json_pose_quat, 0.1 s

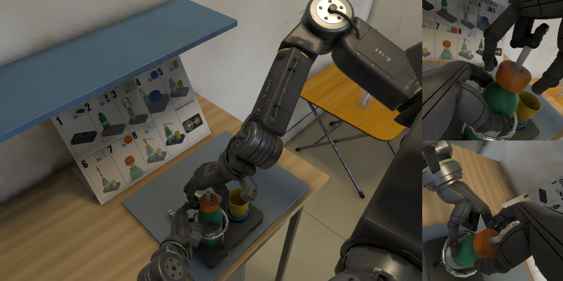R 409 92 182, -1 -2 -100, 88 48 -2, 50, tips 12 7 104, 20 69 105, 5 70 105, -8 36 48, -18 34 44. L 410 96 128, -26 -84 -48, -95 30 -1, 48, tips 14 -9 104, 21 -70 105, 7 -70 105, -9 -36 47, -18 -35 43. Base. Camera 121 422 800, 46 -55 -70, -78 -62 -3
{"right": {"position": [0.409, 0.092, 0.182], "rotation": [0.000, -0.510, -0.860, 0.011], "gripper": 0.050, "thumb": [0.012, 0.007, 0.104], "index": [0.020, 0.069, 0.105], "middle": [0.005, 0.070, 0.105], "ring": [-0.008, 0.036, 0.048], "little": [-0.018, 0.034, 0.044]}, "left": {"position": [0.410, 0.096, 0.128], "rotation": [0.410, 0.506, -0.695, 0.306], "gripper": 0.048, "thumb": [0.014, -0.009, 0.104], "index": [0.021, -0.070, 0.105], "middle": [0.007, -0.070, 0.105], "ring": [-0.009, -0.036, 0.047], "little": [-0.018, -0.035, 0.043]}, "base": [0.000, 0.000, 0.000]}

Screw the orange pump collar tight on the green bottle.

{"right": {"position": [0.410, 0.091, 0.182], "rotation": [0.003, -0.258, -0.966, 0.007], "gripper": 0.054, "thumb": [0.012, 0.005, 0.104], "index": [0.020, 0.072, 0.105], "middle": [0.005, 0.073, 0.105], "ring": [-0.008, 0.035, 0.051], "little": [-0.018, 0.033, 0.046]}, "left": {"position": [0.410, 0.096, 0.124], "rotation": [0.412, 0.508, -0.694, 0.301], "gripper": 0.033, "thumb": [0.017, -0.044, 0.094], "index": [0.018, -0.051, 0.102], "middle": [0.005, -0.050, 0.100]}}
